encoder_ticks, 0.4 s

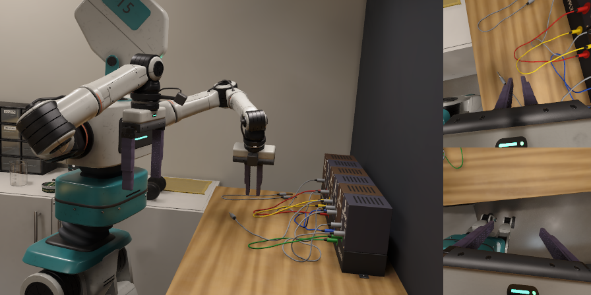R joints 113 57 -71 129 -54 110 -100, 280 -221 244, 0 0 -100, 0 -100 0, 128. L joints 118 52 -117 114 -84 98 -23, 402 325 106, -5 34 -94, 98 17 1, 22. Torso joints 387. Base. Camera 849 -1320 552, -32 93 -18, 94 34 6
3336,2700,1237,3514,1430,3299,912,128,3392,2635,714,3342,1089,3158,1787,22,387,0,0,2048

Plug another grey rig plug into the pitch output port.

3336,2701,1237,3514,1429,3299,911,128,3394,2673,690,3389,1172,3165,2087,22,387,0,0,2048
